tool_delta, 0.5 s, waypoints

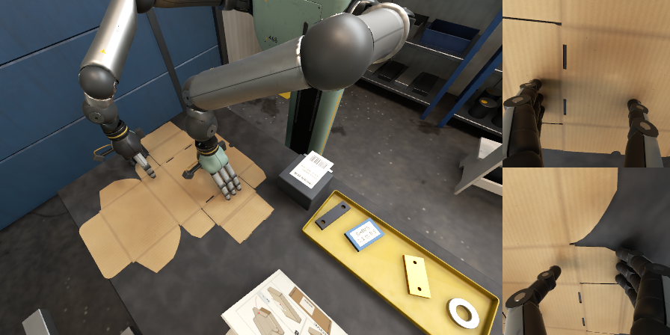R -389 608 438, 8 99 -8, -70 11 70, 85, tips 0 -49 145, 23 52 146, 0 54 146, -23 53 146. L -140 614 390, -1 100 -1, -72 0 70, 126, tips 0 75 146, 23 -74 147, 0 -74 147, -23 -75 147. Base. Camera 632, -4 82 57, 100 5 0

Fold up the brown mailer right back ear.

R499496507503499499483t500499501i500487500m500485501r500485501 L499500510500498499491t500495501i500504501m500506501r500510503 B500500501
